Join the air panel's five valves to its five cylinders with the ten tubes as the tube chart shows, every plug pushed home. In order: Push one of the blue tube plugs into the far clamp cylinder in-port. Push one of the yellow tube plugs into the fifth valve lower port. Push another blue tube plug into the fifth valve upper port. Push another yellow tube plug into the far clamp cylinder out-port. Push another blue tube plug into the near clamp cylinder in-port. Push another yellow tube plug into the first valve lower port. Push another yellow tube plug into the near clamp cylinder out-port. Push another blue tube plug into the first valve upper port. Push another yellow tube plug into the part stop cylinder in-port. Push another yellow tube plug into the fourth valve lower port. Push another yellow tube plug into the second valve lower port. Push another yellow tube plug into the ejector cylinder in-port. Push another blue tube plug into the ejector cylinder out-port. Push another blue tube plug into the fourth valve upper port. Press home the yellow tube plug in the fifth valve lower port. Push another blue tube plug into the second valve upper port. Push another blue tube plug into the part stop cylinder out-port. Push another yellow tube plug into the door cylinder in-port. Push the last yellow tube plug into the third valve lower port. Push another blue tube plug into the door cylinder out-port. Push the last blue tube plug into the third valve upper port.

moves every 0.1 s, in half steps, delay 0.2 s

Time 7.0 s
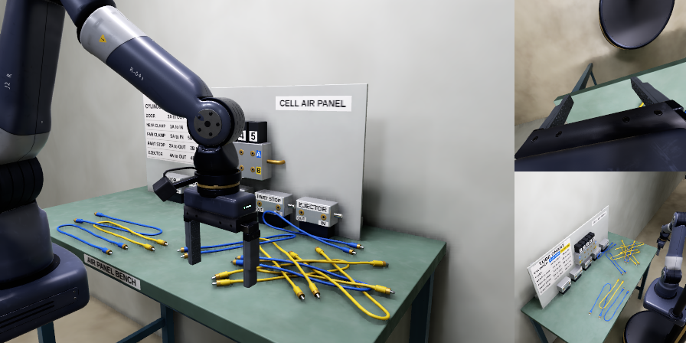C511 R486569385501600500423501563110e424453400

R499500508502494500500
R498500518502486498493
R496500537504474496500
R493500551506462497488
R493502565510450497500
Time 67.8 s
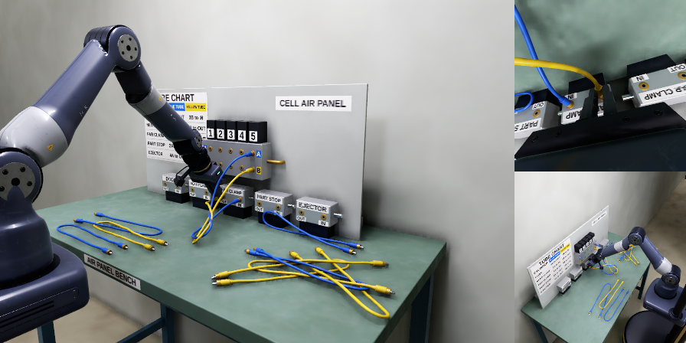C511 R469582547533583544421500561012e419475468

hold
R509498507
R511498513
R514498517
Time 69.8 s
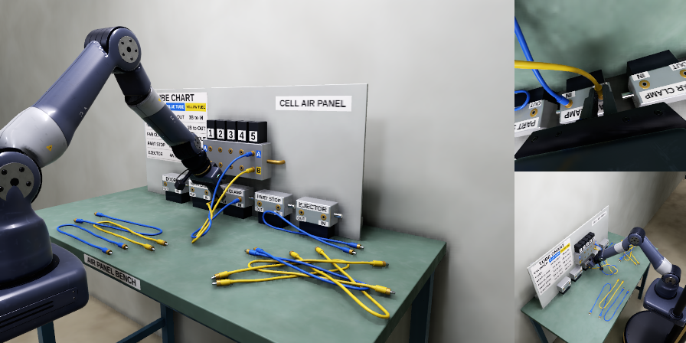C511 R470583549537579549420500561012e419476469

hold
hold
R500498496500500500516
R500496496
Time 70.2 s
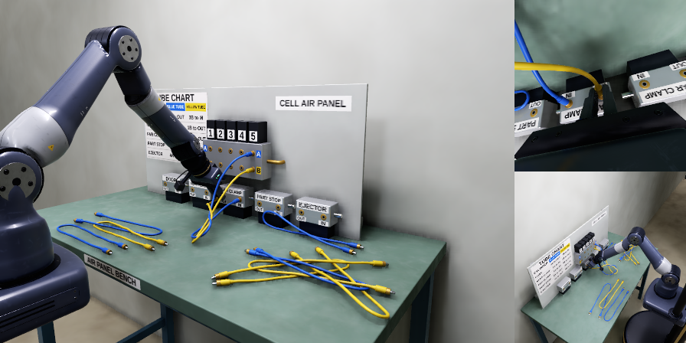C511 R470583549538578550420500561012e419475468

R497488494
R493478491
R488464483
R486456479
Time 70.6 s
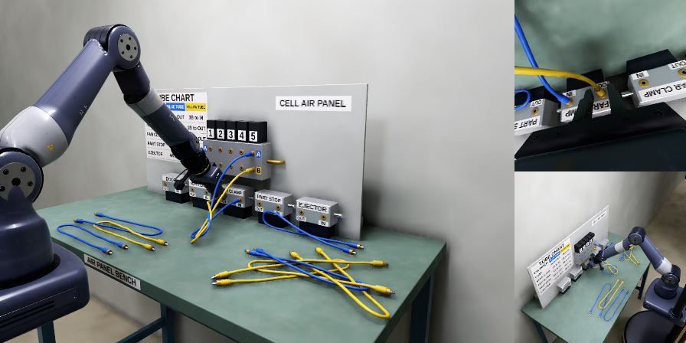C511 R470581548538578549420500561028e419474468

R488460481
R490472485
R495486492
hold
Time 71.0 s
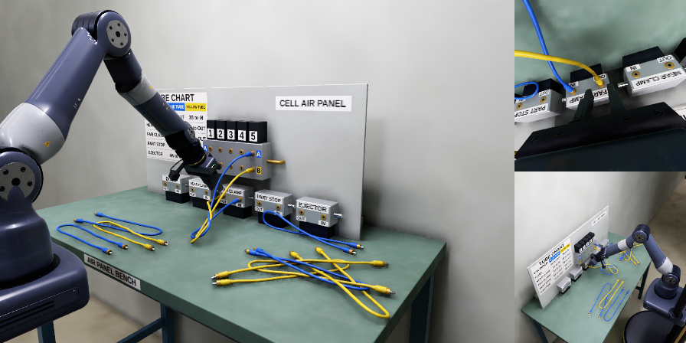C511 R467573544538578550420500561028e416468463

R500498498
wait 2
R497492494
R495482490
R494466485
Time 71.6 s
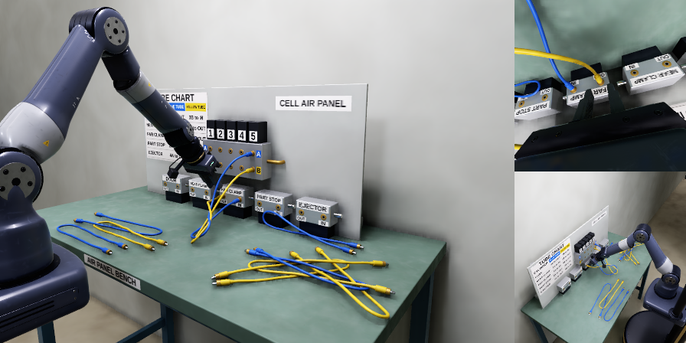C511 R467572544538578549420500561028e415467462

R496450478500504500500
R507432467498510500500
R522422459498514502500
R543416455498522502500
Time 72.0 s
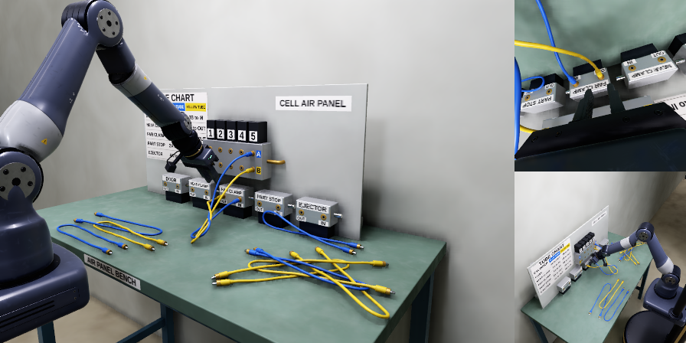C511 R466565541538578549421500561028e413463457

R561414449496528502500
R572426442496534504500
R585440434496538504500
R591472432494542505500
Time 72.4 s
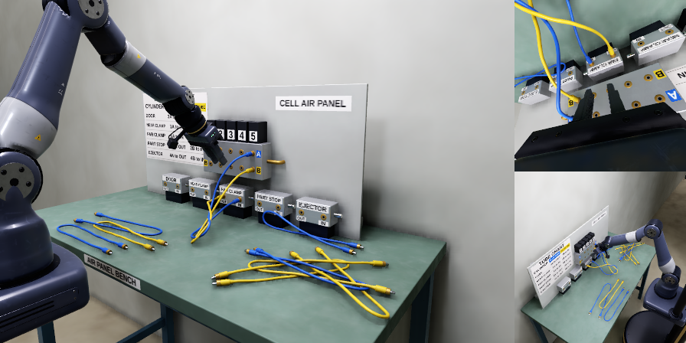C511 R474548532544580541431500573028e410456447

R595498427495544507500
R597522425497546506500
R596538423498546504500
R593552426498544504500
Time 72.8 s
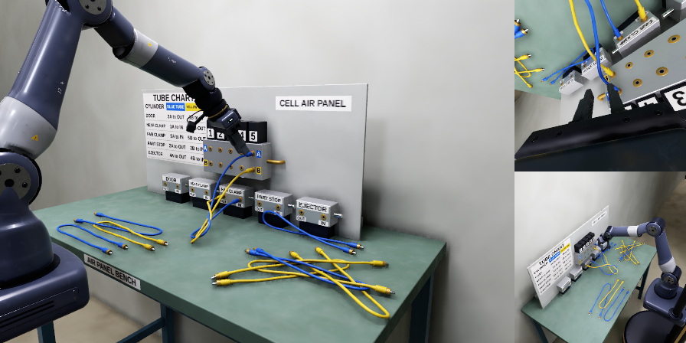C511 R493541517550583524457500590028e415456444

R591556428499544506500
R589558430499544506500
R589560428499542506500
R587558430498542504500
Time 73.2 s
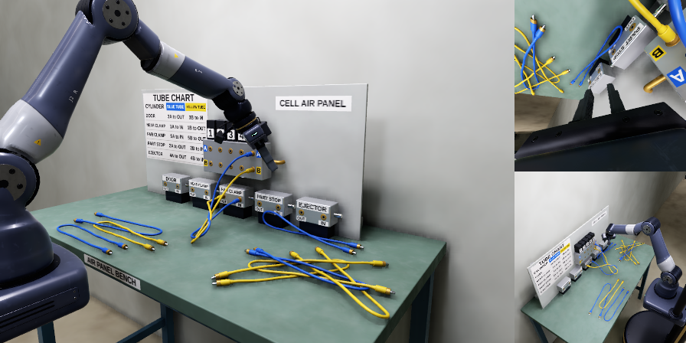C511 R514551501551586506489499599028e427463446

R591560428500542504500
R589560430500534504500
R585562432500526504500
R578564439502516502500
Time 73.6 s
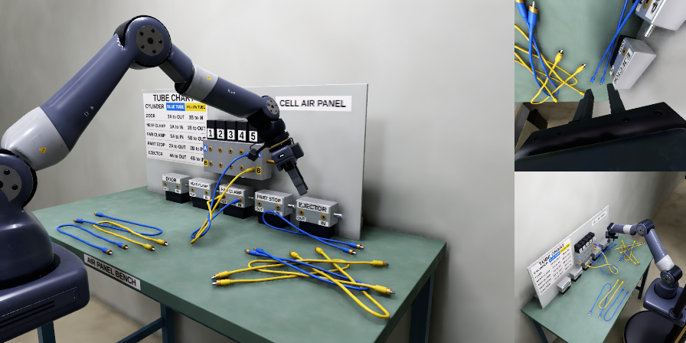C511 R533564486546588490521500598028e443476448

R569566448502510500500
R550560462
R530554477
R513540489
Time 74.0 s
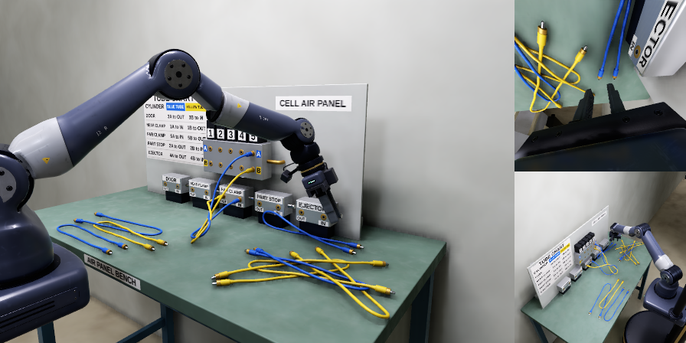C511 R551579472542589484535500594028e457492446

R504524496
R500510500
hold
hold
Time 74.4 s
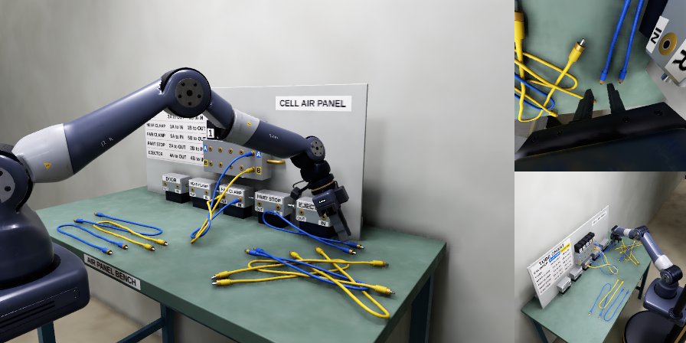C511 R555588469542589484536500593028e461499445

hold
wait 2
R496498500
hold
hold
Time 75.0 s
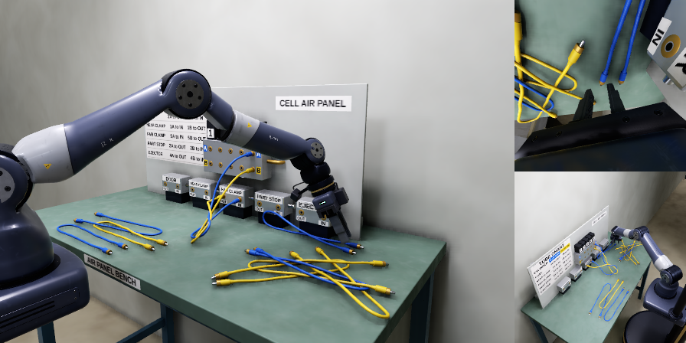C511 R555589469542589484536500593028e461500445

hold
R502504500500500498510
R504510504
R507518507498502496500
R509524507
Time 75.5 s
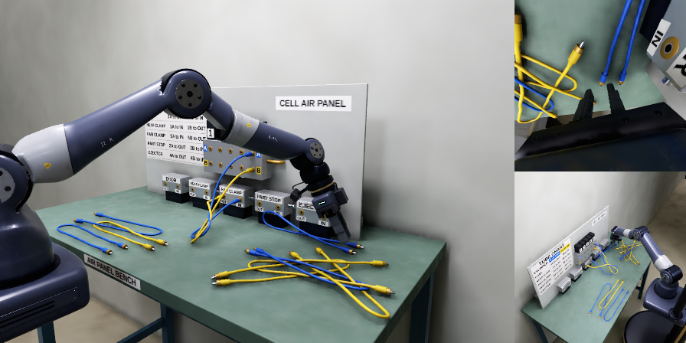C511 R555589469543589484536500593029e461500445

R507526505
R502524502500500498500
R500518500
R498512498
